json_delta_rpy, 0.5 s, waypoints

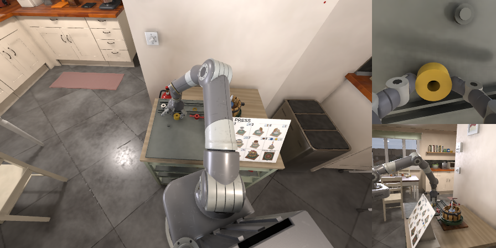R 691 -41 38, 2 3 -100, 62 78 3, 42, tips 0 -35 175, 30 108 170, 0 31 177, -30 107 170. Base. Camera 9 132 907, 55 -20 -81, -34 -94 0

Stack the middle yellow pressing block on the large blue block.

{"arm": {"position": {"x": -13.8, "y": -56.3, "z": 67.8}, "rotation": {"roll": 0.0, "pitch": 0.0, "yaw": -4.3}, "grip": 0.18, "thumb": {"thumb_x": 0.0, "thumb_y": 19.0, "thumb_z": -5.7}, "index": {"index_x": 0.0, "index_y": -0.5, "index_z": 0.5}, "middle": {"middle_x": 0.0, "middle_y": -29.1, "middle_z": -10.0}, "ring": {"ring_x": 0.0, "ring_y": -7.6, "ring_z": 4.3}}}
